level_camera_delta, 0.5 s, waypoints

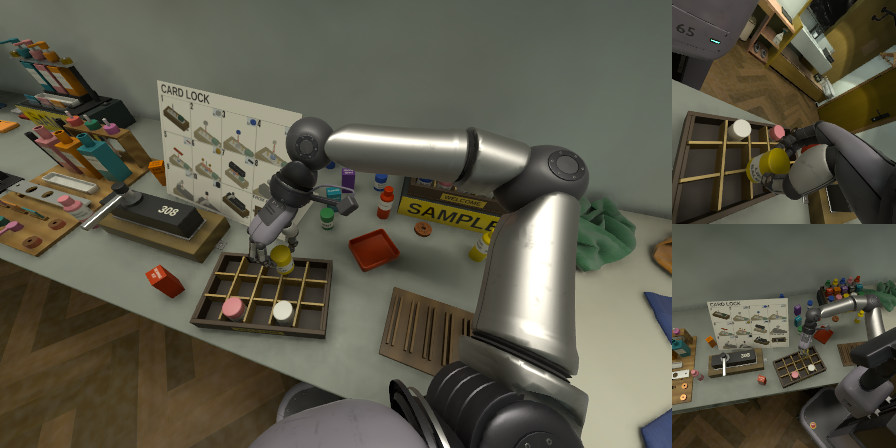R -100 356 212, 1 100 1, -78 1 -62, 28, tips 13 18 104, 20 59 105, 5 59 105, -8 36 47. Base. Head -13 52. Camera 492, 0 78 62, 100 0 0

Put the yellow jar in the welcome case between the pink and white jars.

R454533427499486501485t502521494i499488497m501490496r500500500 B500500500
